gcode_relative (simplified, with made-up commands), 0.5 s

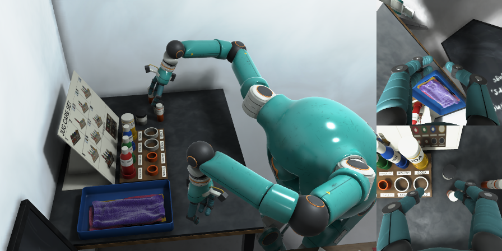R 387 -568 152, 41 -14 -90, -36 -93 -1, 60, tips 0 -39 146, 12 38 147, -12 38 147. L 523 77 164, 1 0 -100, 88 48 0, 24, tips 0 21 145, 12 -20 146, -12 -21 146. Base. Camera 900 772 1110, -35 -71 -61, -89 46 -3

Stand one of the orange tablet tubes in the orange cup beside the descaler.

T1 G91 G1 X-35.7 Y-20.5 Z-30.3 A3.7 B10.3 C0.6 S60.5
T2 G91 G1 X0.0 Y0.0 Z0.0 A0.0 B0.0 C0.0 S24.6
